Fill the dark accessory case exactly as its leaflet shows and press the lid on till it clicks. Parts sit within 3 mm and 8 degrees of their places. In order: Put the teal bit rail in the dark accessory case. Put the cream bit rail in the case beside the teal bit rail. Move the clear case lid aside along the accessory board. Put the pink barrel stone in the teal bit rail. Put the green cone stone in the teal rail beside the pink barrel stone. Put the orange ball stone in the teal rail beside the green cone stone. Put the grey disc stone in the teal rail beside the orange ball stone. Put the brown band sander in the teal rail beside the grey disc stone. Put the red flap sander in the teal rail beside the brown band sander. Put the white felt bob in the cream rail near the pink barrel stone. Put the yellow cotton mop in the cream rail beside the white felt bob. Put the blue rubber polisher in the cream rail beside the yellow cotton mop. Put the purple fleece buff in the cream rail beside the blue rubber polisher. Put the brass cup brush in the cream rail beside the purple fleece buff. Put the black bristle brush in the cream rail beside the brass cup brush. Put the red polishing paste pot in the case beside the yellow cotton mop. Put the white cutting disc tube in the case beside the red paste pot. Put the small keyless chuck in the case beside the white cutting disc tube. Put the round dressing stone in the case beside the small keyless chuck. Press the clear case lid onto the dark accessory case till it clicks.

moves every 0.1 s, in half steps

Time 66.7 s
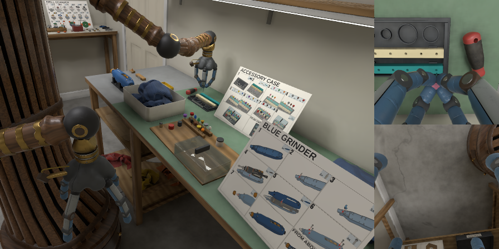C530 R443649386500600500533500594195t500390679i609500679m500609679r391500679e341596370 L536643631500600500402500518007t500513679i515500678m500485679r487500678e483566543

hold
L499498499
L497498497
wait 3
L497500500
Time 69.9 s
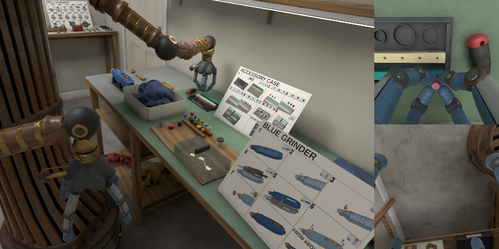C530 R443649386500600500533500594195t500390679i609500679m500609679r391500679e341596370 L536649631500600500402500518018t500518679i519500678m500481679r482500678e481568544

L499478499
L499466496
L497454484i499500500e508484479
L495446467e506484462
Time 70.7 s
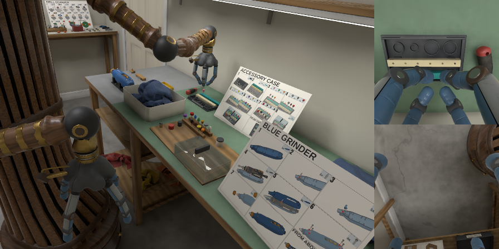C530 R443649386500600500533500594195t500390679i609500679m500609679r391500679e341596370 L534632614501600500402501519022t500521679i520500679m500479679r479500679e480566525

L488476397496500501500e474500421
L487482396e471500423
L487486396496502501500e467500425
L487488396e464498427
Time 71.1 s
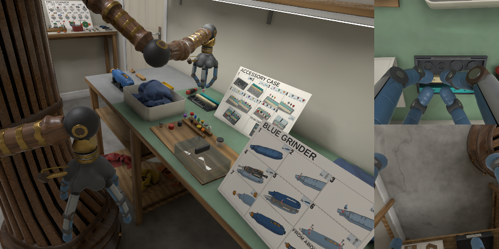C530 R443649386500600500533500594195t500390679i609500679m500609679r391500679e341596370 L532628591501600498402501520022t500521679i521500679m500480679r479500679e473566507

L487494396497502503500e461498430
L487498396496502501500e458498433
L487504396496500501500e458498436
L488508397496500501500e455498438
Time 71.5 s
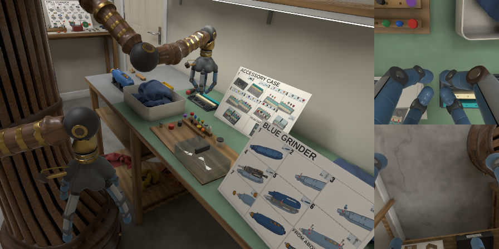C530 R443649386500600500533500594195t500390679i609500679m500609679r391500679e341596370 L529627568501600496402502520022t500521679i521500679m500480679r479500679e463566491

L488512397496502501500e452498444
L488516400e450498448
L489522407e453500454
L490530417e458502462
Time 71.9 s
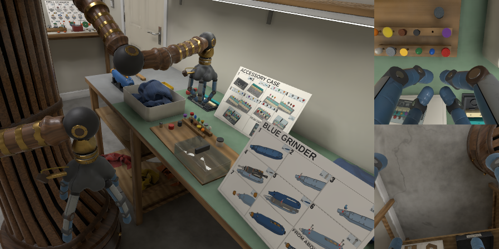C530 R443649386500600500533500594195t500390679i609500679m500609679r391500679e341596370 L527631545500600495402501521022t500521679i521500679m500480679r479500679e451566478

L492534434e466504474
L493540453
L496540471
L498536489497500500500
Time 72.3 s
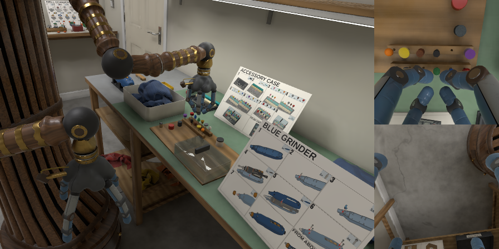C530 R443649386500600500533500594195t500390679i609500679m500609679r391500679e341596370 L526640534500600495402501521022t500521679i521500679m500480679r479500679e443568474

L499526499
hold
hold
hold
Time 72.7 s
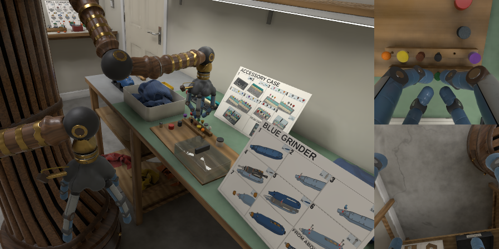C530 R443649386500600500533500594195t500390679i609500679m500609679r391500679e341596370 L526643533500600494402501521022t500521679i521500679m500480679r479500679e443570475

hold
hold
L500500506
hold
hold
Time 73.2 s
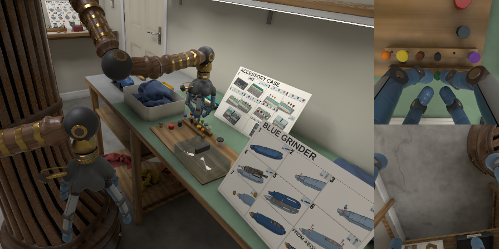C530 R443649386500600500533500594195t500390679i609500679m500609679r391500679e341596370 L526643533500600494402501521022t500521679i521500679m500480679r479500679e443570475

hold
L499510501
L497522503
L497526503
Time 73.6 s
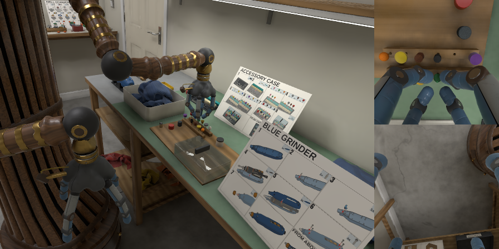C530 R443649386500600500533500594195t500390679i609500679m500609679r391500679e341596370 L526646533500600494402501521022t500521679i521500679m500480679r479500679e442571476

L500524503
L500520503e504502504
L497516503e503500503
L499508501
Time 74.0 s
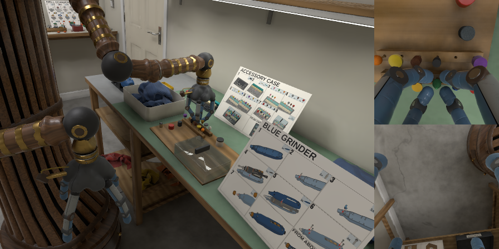C530 R443649386500600500533500594195t500390679i609500679m500609679r391500679e341596370 L526650533500600494402501521022t500521679i521500679m500480679r479500679e442572476

hold
hold
Lt500498500i498500500m500502500r503500500
Lt500495500i495500500m500505500r505500500
Lr505500500
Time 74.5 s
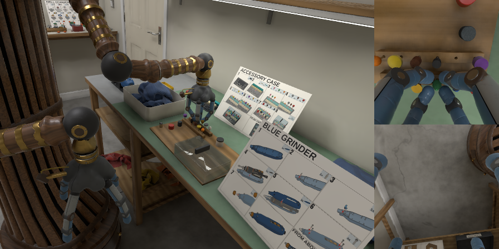C530 R443649386500600500533500594195t500390679i609500679m500609679r391500679e341596370 L526651533500600494402501521016t500518679i519500679m500482679r482500679e442572476

Lt500495500i495500500m500505500r506500500
Lt500495500i495500500m500505500r506500500
Lt500501500i497500500m500501500r501500499
Lt500497498i495500497m500505497r506500496
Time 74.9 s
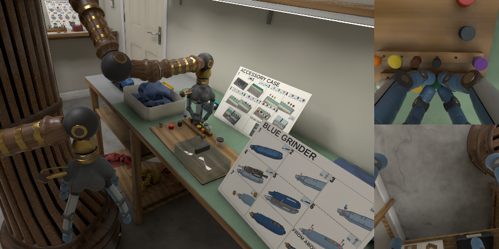C530 R443649386500600500533500594195t500390679i609500679m500609679r391500679e341596370 L526650533500600494402502521013t500516680i516500680m500484680r484500680e442572476

Lt500494496i491500494m500510494r510500494
Lt500492496i490500494m500511494r512500494
Lt500494497i492500496m500508496r509500495
hold
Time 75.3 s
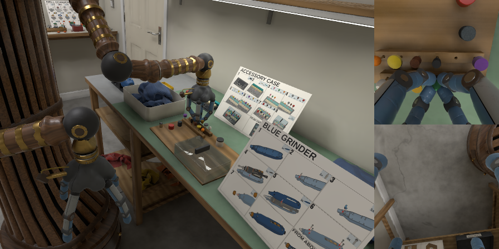C530 R443649386500600500533500594195t500390679i609500679m500609679r391500679e341596370 L526651533500600494402501521010t500515679i515500679m500485679r485500679e442572476

hold
L500480503
L498462504
L499450514
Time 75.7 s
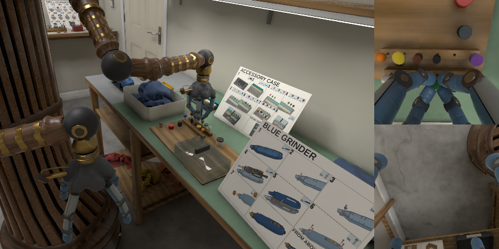C530 R443649386500600500533500594195t500390679i609500679m500609679r391500679e341596370 L526645534500600494402502521010t500515679i515500679m500485679r485500679e442571476

L501446528
L509450554e543482518
L513458574i491500495m499509495r510500495e555484531
L512466591501500501500t500494496i490500494m499510494r510500494e557492545
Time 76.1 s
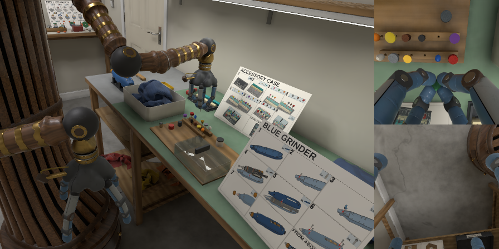C530 R443649386500600500533500594195t500390679i609500679m500609679r391500679e341596370 L528635546500600494402501521010t500515679i515500679m500485679r485500679e450568479

L515472600e557498554
L514480603e556498560
L514484603503498500500t500495497i493500496m500507496r509500495e556498562
L514488603r509500496e552496564
